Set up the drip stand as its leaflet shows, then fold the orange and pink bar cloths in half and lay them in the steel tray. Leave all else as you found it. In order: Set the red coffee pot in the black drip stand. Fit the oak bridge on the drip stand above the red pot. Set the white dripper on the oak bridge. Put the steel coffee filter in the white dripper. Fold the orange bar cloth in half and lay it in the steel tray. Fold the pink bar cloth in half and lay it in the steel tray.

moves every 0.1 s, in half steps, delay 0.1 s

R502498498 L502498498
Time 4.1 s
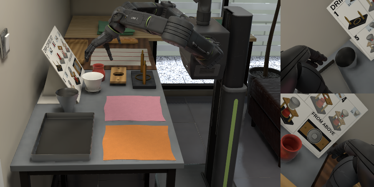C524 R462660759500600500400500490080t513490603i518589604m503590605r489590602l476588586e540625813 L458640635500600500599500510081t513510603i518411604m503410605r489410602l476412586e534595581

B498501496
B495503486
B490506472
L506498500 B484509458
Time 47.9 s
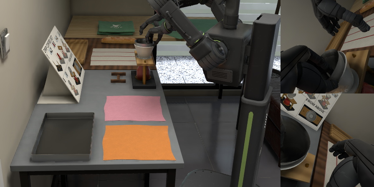C524 R516646755500600500403500526080t513484600i518595600m503596602r490596599l477593582e602601791 L517650728473595513577529443010t515474605i519450606m504452605r490453602l476454591e521580646

Lt498515499r500489501l500489500
Lt499504500r500493500l501493499
Lt500496500
Lm500499500
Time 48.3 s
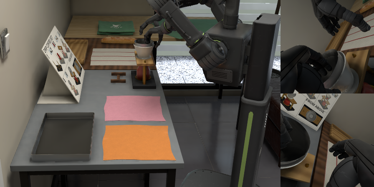C524 R516646755500600500403500526080t513484600i518595600m503596602r490596599l477593582e602601791 L517650728473595513577529443035t513488604i518439605m504440605r490440602l477439592e521580646

R500490498 L504490496r500499500l500499500
R498474498 L507474492
R498454498 L511456491e515480479
R498436498 L511442489e520474473
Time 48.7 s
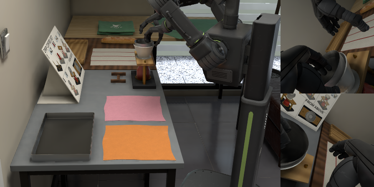C524 R516643755500600500403500526080t513484600i518595600m503596602r490596599l477593582e602600791 L517648728473595513577529443031t513483604i518439605m504439605r490439602l477437591e521579646

R498432498500502500500 L509438493
R500440500e501472486 L504440494
R500458500e501476486 L502454496
R500476498e501482490
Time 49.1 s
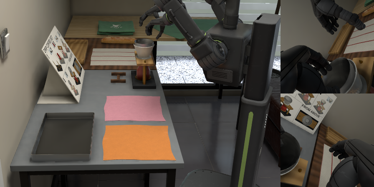C524 R515632755500600500404500527080t513484600i518595600m503596602r490596599l477593582e603596788 L518637727473595513577530443031t513483604i518439605m504439605r490439602l477437591e525575640

hold
L500496498
hold
hold
hold
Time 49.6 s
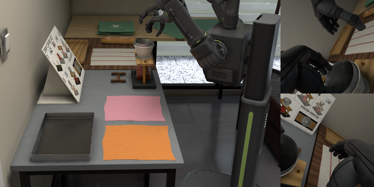C524 R515631755500600500404500527080t513484600i518595600m503596602r490596599l477593582e603594788 L518636727473595513577529443031t513483604i518439605m504439605r490439602l477437591e525574640

hold
R500498496
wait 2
B500502503
B498509513
B496520528
B495530542
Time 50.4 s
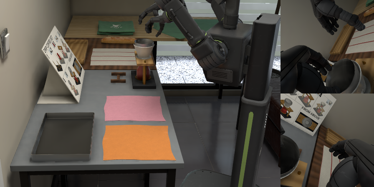C524 R513631753500600499403500525080t513484600i518595600m503596602r490596599l477593582e600594786 L517636725473595512577529444031t513483604i518439605m504439605r490439602l477437591e525574637

B493538553
B491544563
B489548570
B489550573
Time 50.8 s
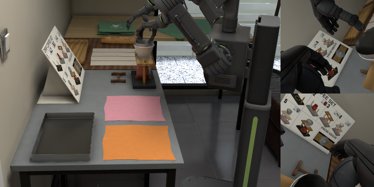C524 R497631720500600500400500510080t513484600i518595600m503596602r490596599l477593582e578594767 L506636693471595508585529457031t513483604i518439605m504439605r490439602l477437591e527574608

B489551572
B489549569
B490544563
B492537554
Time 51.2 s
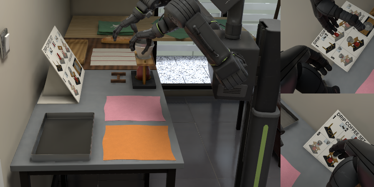C524 R485631672500600500401500488080t513484600i518595600m503596602r490596599l477593582e554594736 L499636648470595502592529476031t513483604i518439605m504439605r490439602l477437591e538574570

B494529543
B497520529
B499510514
hold
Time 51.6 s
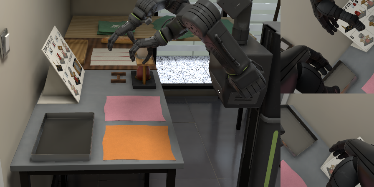C524 R483631641500600500403500475080t513484600i518595600m503596602r490596599l477593582e542594715 L500635619470595499595530489031t513483604i518439605m504439605r490439602l477437591e548574548

hold
hold
hold
hold
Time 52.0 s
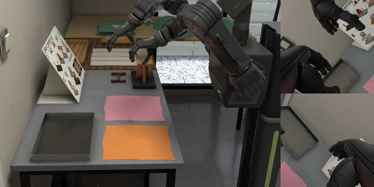C524 R482631642500600500403500475080t513484600i518595600m503596602r490596599l477593582e542594713 L499636619470595498595529489031t513483604i518439605m504439605r490439602l477437591e549574547

hold
hold
hold
hold
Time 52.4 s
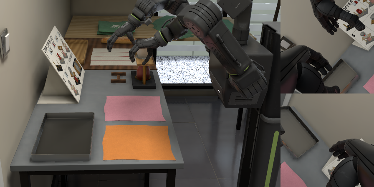C524 R482631641500600500403500475080t513484600i518595600m503596602r490596599l477593582e542594713 L500636619470595498595529489031t513483604i518439605m504439605r490439602l477437591e549574547

Lt500504501i499494501m500505498r500502499
Lt499513502i497485502m500515487r500514492l502508499
Lt500522501i496478500m501522471r501524478l504522490
Lt500522498i496479497m501518466r502523463l506530471
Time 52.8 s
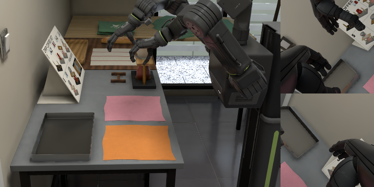C524 R482631641500600500403500475080t513484600i518595600m503596602r490596599l477593582e542594713 L500636619470595498595529489036t513488605i517432607m504447600r490444600l477439591e549574547

Lt500515497m501506476r502512464l503520464
Lt500507498m500500488r501503481l501507472
Lm500500494
Lr500500497l500499495
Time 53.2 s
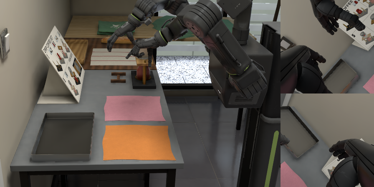C524 R482631641500600500403500475080t513484600i518595600m503596602r490596599l477593582e542594713 L500636619470595498595529489060t512510603i513412604m505462566r492467559l482468555e549574547

Rl499502499
Rt500501501i499499501m500491501r500497501
Rt500502502i497497502m500465496r500478502l500490505
Rt500505503i496495503m501449479r501448488l504462507
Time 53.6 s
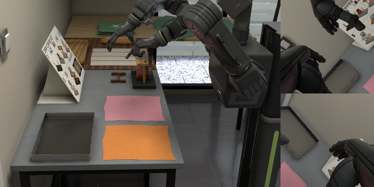C524 R482631641500600500403500475080t513484600i518595601m503593602r490595599l476594581e542594713 L500636619470595498595529489061t513511603i513411604m505463563r492467556l482467550e549574547

Ri496495503m502456466r501446465l506443488
Rt500504502m502477470r501465460l505454465
Rm501493484r500490473l502479464
Rm500498494r501498490l500497482
